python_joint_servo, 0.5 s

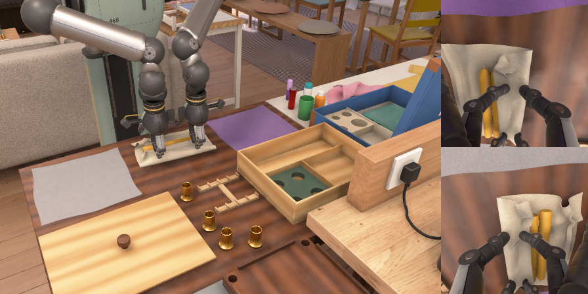R joints 100 20 -114 82 -72 16 -19, 571 -125 839, -8 1 -100, -98 16 8, 14, tips 0 -17 145, 23 103 129, 0 15 147, -23 102 129. L joints 102 -3 -125 65 -64 29 -29, 590 -2 838, -8 0 -100, 98 -16 -7, 14, tips 0 16 144, 23 -103 129, 0 -15 147, -23 -100 131. Torso joints 677. Base. Camera 1503 -515 1505, -70 46 -55, 55 83 0
right.servo_j([1.738, 0.349, -1.996, 1.428, -1.253, 0.281, -0.339])
right.gripper.move(0.014)
right.move_thumb(0.000, -0.017, 0.145)
right.move_index(0.023, 0.103, 0.129)
right.move_middle(0.000, 0.015, 0.147)
right.move_ring(-0.023, 0.102, 0.129)
left.servo_j([1.786, -0.054, -2.174, 1.139, -1.113, 0.510, -0.511])
left.gripper.move(0.014)
left.move_thumb(0.000, 0.016, 0.144)
left.move_index(0.023, -0.103, 0.129)
left.move_middle(0.000, -0.015, 0.147)
left.move_ring(-0.023, -0.100, 0.131)
torso.move(0.677)
base.move(0.000, 0.000, 0.000)

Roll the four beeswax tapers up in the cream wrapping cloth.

right.servo_j([1.737, 0.349, -1.997, 1.428, -1.251, 0.279, -0.338])
right.move_thumb(0.000, -0.016, 0.145)
right.move_index(0.023, 0.104, 0.129)
right.move_middle(0.000, 0.016, 0.147)
left.servo_j([1.785, -0.055, -2.175, 1.138, -1.112, 0.510, -0.511])
left.gripper.move(0.013)
left.move_thumb(0.000, 0.016, 0.145)
left.move_ring(-0.023, -0.103, 0.129)
